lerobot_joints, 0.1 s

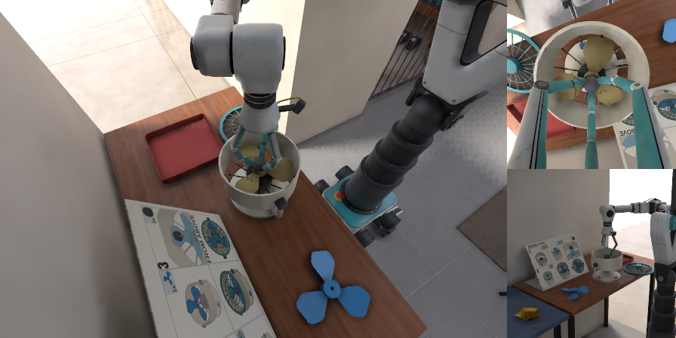R joints 85 42 -86 100 -96 90 -163, 501 -121 918, 0 0 -100, 76 65 0, 26, tips 0 -19 199, 18 9 200, -16 9 199. Torso joints 364. Camera 680 168 1414, -26 -47 -84, -86 51 -2
{"j1.pos": 84.7, "j2.pos": 42.1, "j3.pos": -86.5, "j4.pos": 99.7, "j5.pos": -95.6, "j6.pos": 89.5, "j7.pos": -163.0, "grip.pos": 15, "thumb_x.pos": 0.0, "thumb_y.pos": -19.2, "thumb_z.pos": 198.9, "index_x.pos": 17.6, "index_y.pos": 9.3, "index_z.pos": 199.6, "middle_x.pos": -16.0, "middle_y.pos": 9.4, "middle_z.pos": 198.8, "t1.pos": 363.9}

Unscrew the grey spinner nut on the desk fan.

{"j1.pos": 84.4, "j2.pos": 42.0, "j3.pos": -86.0, "j4.pos": 99.8, "j5.pos": -95.7, "j6.pos": 89.8, "j7.pos": -150.0, "grip.pos": 14, "thumb_x.pos": 0.0, "thumb_y.pos": -20.2, "thumb_z.pos": 198.9, "index_x.pos": 18.6, "index_y.pos": 9.3, "index_z.pos": 199.6, "middle_x.pos": -17.0, "middle_y.pos": 9.4, "middle_z.pos": 198.8, "t1.pos": 364.0}
